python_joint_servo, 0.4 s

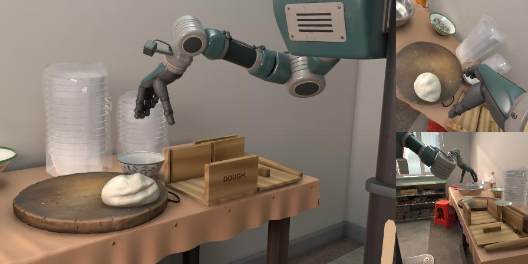R joints 47 22 -62 109 20 -93 63, 524 30 235, -1 0 -100, 100 4 -1, 96, tips 15 -12 123, 21 106 124, 4 106 125, -13 107 122, -28 104 102. Torso joints 756. Base. Camera -391 766 446, 70 -68 -21, -69 -72 2
arm.servo_j([0.821, 0.384, -1.087, 1.900, 0.349, -1.616, 1.093])
arm.gripper.move(0.096)
arm.move_thumb(0.015, -0.012, 0.123)
arm.move_index(0.021, 0.106, 0.124)
arm.move_middle(0.004, 0.106, 0.125)
arm.move_ring(-0.013, 0.107, 0.122)
arm.move_little(-0.028, 0.104, 0.102)
torso.move(0.756)
base.move(0.000, 0.000, 0.000)

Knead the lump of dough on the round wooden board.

arm.servo_j([0.820, 0.391, -1.084, 1.903, 0.353, -1.613, 1.091])
base.move(0.007, 0.033, 0.062)
